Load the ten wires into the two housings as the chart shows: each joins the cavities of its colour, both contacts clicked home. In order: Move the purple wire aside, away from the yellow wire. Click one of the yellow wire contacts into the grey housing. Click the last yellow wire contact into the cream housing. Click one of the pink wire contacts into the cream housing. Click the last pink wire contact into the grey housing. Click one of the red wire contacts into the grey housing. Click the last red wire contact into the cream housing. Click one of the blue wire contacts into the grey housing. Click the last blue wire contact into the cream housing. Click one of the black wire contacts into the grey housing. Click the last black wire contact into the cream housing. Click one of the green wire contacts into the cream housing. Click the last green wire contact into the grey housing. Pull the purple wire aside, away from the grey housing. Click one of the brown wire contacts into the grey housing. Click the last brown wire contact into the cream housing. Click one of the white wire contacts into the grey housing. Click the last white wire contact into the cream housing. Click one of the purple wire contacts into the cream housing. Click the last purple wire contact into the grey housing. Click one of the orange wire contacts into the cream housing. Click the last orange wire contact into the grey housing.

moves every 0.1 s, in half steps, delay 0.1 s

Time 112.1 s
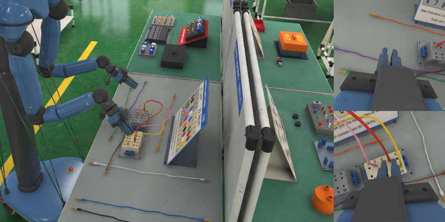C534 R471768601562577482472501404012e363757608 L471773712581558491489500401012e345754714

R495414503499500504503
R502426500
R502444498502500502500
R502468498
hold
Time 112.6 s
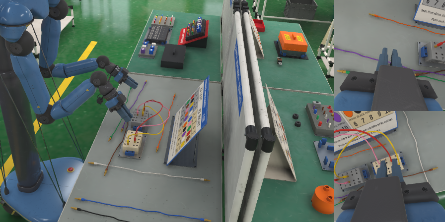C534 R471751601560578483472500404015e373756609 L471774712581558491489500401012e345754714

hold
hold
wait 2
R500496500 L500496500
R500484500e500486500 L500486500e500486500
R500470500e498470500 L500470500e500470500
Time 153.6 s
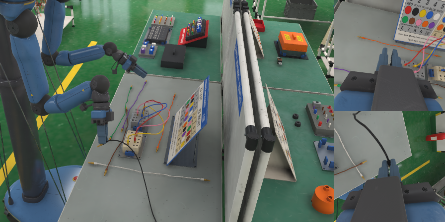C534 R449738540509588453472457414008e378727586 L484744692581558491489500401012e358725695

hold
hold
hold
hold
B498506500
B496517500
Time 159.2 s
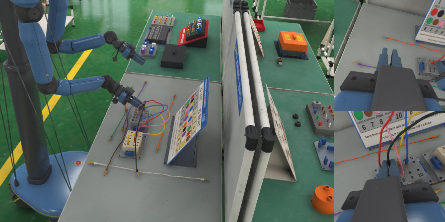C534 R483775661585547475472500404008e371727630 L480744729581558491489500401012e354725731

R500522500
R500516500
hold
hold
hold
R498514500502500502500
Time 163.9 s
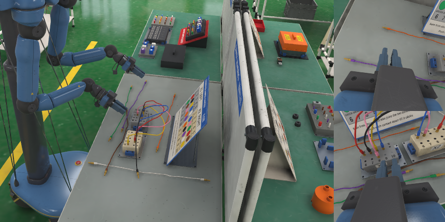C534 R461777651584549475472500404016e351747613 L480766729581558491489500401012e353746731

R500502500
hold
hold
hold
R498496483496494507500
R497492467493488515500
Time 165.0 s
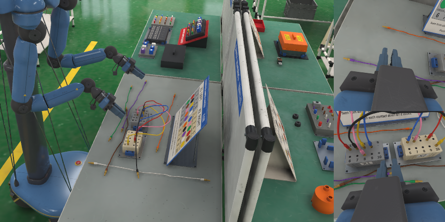C534 R459773636575564482491483402016e342747616 L480766729581558491489500401012e354747731

R488488434482480527500
R489488432484480527500
R489488432484478525500
R491490432482478525500
R492492435482478527500
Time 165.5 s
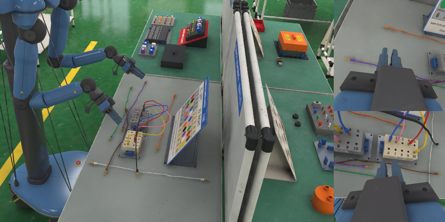C534 R456770617561578485517469407016e345748625 L480766729581558491489500401012e354747731

R496494436484478527500
R499496438484480527500
R501498439483480529500
R499498440485478529500
R497500438488478528500
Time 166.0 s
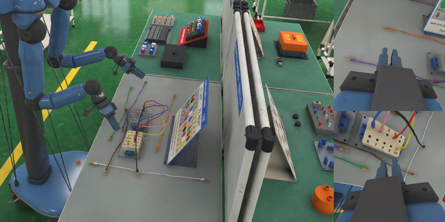C534 R456769600543589483545463419016e361750626 L480766729581558491489500401012e354747731

R496502434488478526500
R497502432488476526500
R503504431488476526500
R521504435486476528500
R538502441486478528500
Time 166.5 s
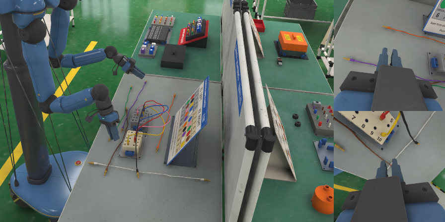C534 R456770581524595481570469436016e378749619 L480766729581558491489500401012e354747731

R560500452486480528500
R576498462484480527500
R588496473482480527500
R592496484480482526500
R587498495478482524500
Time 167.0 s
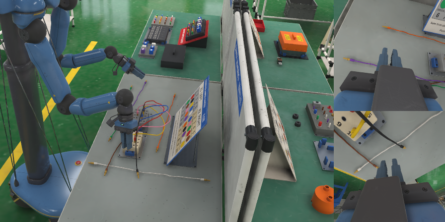C534 R475770570503595469588483455016e405740612 L480766729581558491489500401012e354747731

R577500505479480522500
R562504514477478520500
R549508521476478517500
R536518524476478517500
R524526522476478515500
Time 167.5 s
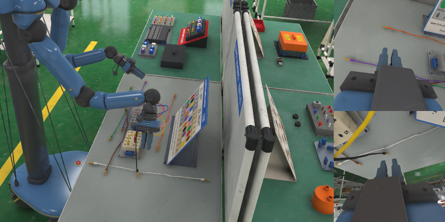C534 R493771573492586449597494476016e420731617 L480766729581558491489500401012e354747731

R510532512479482512500
R501534504484486507500
R498524500493492505500
hold
hold
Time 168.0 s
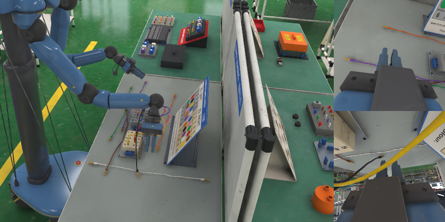C534 R495779575492577436599501489016e420732620 L480766729581558491489500401012e354747731

hold
hold
hold
R484506480500490498500
R468512458500480498500
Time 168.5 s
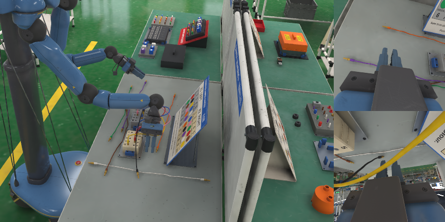C534 R495779575493577437599500490016e417733619 L480766729581558491489500401012e354747731

R459520446500472500500
R461522444498468500500
R466524451498468500500
R472524461500468500500
R480526471500468500500
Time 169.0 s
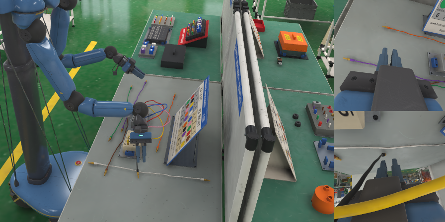C534 R485784561511577437599500517016e399743616 L480766729581558491489500401012e354747731

R486526480498470500500
R492524488498472500500
R497524495500476500500
R500524500500486500500
R500524500
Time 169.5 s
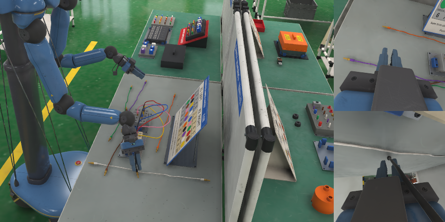C534 R482791557527577442591500542016e391746616 L480766729581558491489500401012e354747731

R500518500
R500512500
hold
R500512500502500500485
hold
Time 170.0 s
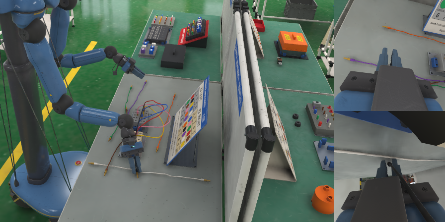C534 R482794557528576441591500542015e391746616 L480766729581557491489500401012e354747731

hold
hold
hold
hold
hold
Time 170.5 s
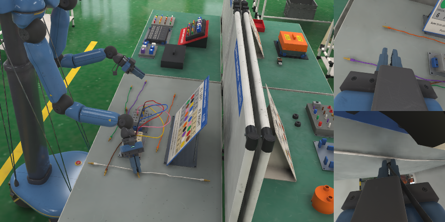C534 R483794557529576442590499543009e391746616 L480766729581558491489500401012e354747731

hold
R496490499507506497500
R496468499514512491500
R500442500518514482500
R497426505520516476500
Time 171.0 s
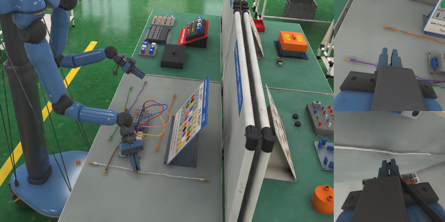C534 R483787557531579447593488536008e390746616 L480766729581558491489500401012e354747731

R491420512522518476500
R490420518522520476500
R489418522522522476500
R488414528521522478500
R488410534519522478500
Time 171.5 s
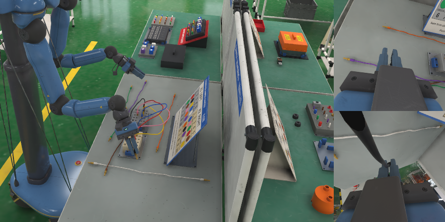C534 R480764563540581456592462513008e387747616 L480766729581558491489500401012e354747731

R488406536517524477500
R489402539513524476500
R491398539512526476500
R496400536510528475500
R498404534508528475500
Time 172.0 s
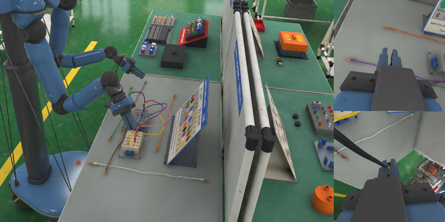C534 R477738573548576456580442486008e392746617 L480766729581558491489500401012e354747731

R501408533506528475500
R501416533505528477500
R499426533505528477500
R497436530504528474500
R495448530504528474500
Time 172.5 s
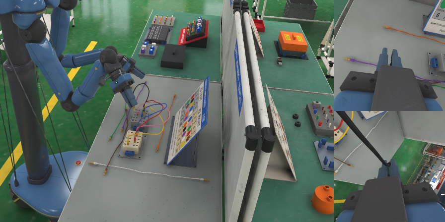C534 R476716582552566446557426464008e401743620 L480766729581558491489500401012e354747731

R492462529506526475500
R485482529512526476500
R481500531517526479500
R475520529522522482500
R471538528526518485500
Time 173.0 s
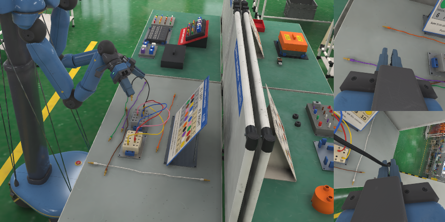C534 R472713590552563442530423443008e399744624 L480766729581558491489500401012e354747731

R471554530530518486500
R471564530533516489500
R473574531533514491500
R475582531535514491500
R478586532534514493500
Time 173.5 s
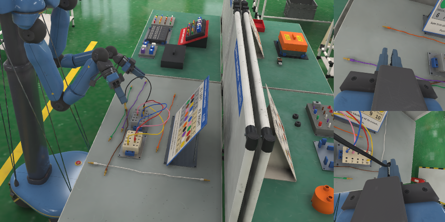C534 R464731598551573455512442419008e382749625 L480766729581558491489500401012e354747731

R483588531534514493500
R489588532535512491500
R492588535535510489500
R498584536534508485500
R504580536531506480500
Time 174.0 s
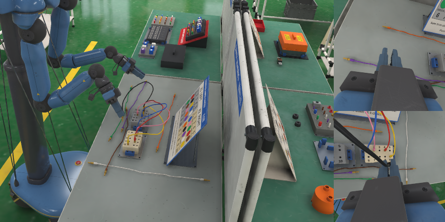C534 R461756608554580474498471404008e362750625 L480766729581558491489500401012e354747731

R511572531528506476500
R517564524525506471500
R523556515523504470500
R529548507519502471500
R527536498513502478500
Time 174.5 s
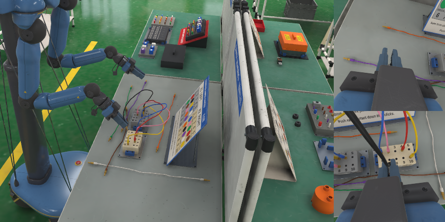C534 R466773613571569489489496401008e347748627 L480766729581558491489500401012e354747731

R522524495508500483500
hold
R502502498
hold
hold
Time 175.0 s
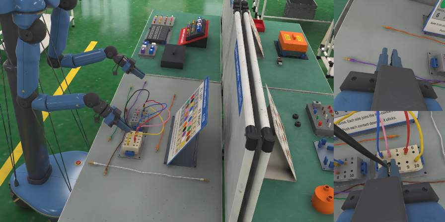C534 R469776613576564492489500401008e346748627 L480766729581558491489500401012e354747731

hold
hold
hold
hold
R500502500
R502508498
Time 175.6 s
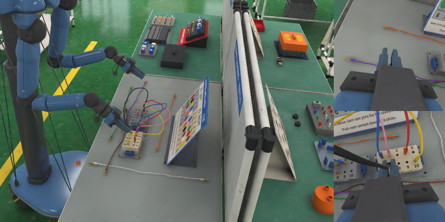C534 R469776613576564492489500401008e346748627 L480766729581558491489500401012e354747731

R502516498
R500522500 L500500500
R498518500
hold
hold
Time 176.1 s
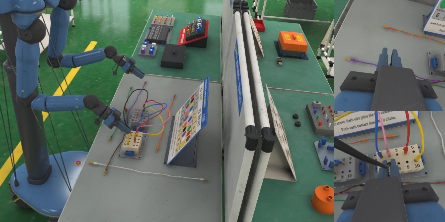C534 R469778612578562491489500401009e345748628 L479766729581557491489500401012e354747731

hold
hold
hold
R500504500
R500492500
R500490500
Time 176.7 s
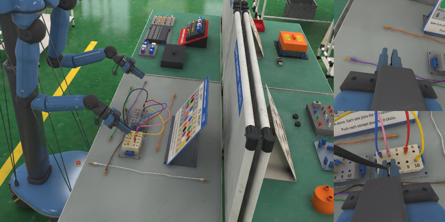C534 R469778612577564492489500401008e346748627 L480766729581558491489500401012e354747731

R496494499
R494500501
R498502502
R500512500
R500520500
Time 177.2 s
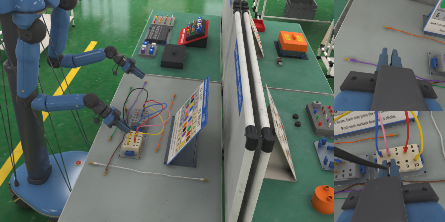C534 R469778613576564492489500401008e345748628 L480766729581558491489500401012e354747731

R500516500
hold
hold
hold
hold
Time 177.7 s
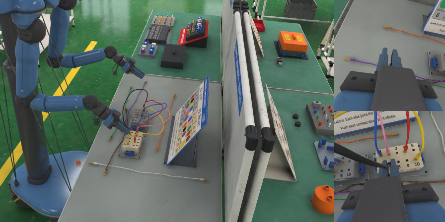C534 R469779613577563491489500401008e345748628 L480766729581558491489500401012e354747731

hold
hold
R502514500
R502516500
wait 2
R502498498
